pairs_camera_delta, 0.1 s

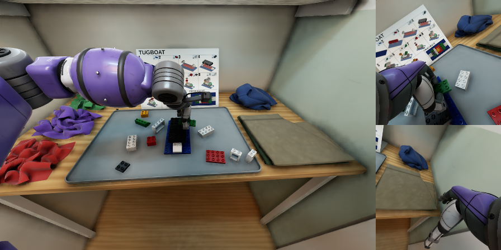R 450 56 253, 0 77 64, 48 -56 68, 96, tips 15 -12 123, 21 106 124, 4 106 125, -13 107 122. L -2 -8 475, 8 77 63, -9 64 -76, 15, tips 17 -25 107, 18 -67 109, 6 -44 67, -10 -41 60. Base. Head 21 39. Camera 369, 0 -77 -63

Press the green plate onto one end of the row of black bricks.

R: position x=+0 y=+0 z=+0 rotation rx=+0.0 ry=+0.1 rz=+0.0 | L: position x=-28 y=+22 z=-26 rotation rx=-0.5 ry=-3.7 rz=-3.7 grip=-15 thumb thumb_x=+0 thumb_y=-10 thumb_z=-4 index index_x=+1 index_y=+12 index_z=-5 middle middle_x=+0 middle_y=+0 middle_z=-1 ring ring_x=+0 ring_y=-1 ring_z=-2
